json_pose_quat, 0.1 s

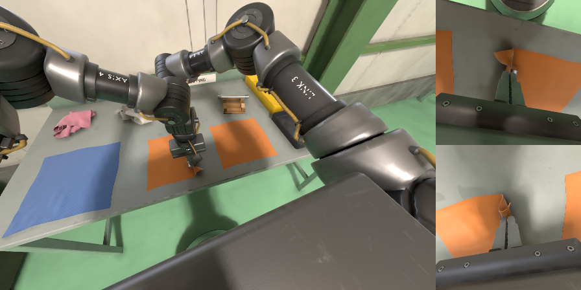R 587 -61 43, 0 -1 -100, -10 -99 1, 2. L 435 -45 44, 0 0 -100, 9 100 0, 2. Base. Head -22 52. Camera 120 -28 523, 57 -23 -79, -37 -93 0
{"right": {"position": [0.587, -0.061, 0.043], "rotation": [0.003, 0.999, -0.050, 0.000], "gripper": 0.002}, "left": {"position": [0.435, -0.045, 0.044], "rotation": [0.001, 0.045, 0.999, 0.001], "gripper": 0.002}, "base": [0.000, 0.000, 0.000], "head": [-0.380, 0.904]}

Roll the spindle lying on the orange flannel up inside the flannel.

{"right": {"position": [0.587, -0.055, 0.044], "gripper": 0.000}, "left": {"position": [0.435, -0.039, 0.045], "rotation": [0.001, 0.045, 0.999, 0.002], "gripper": 0.000}}
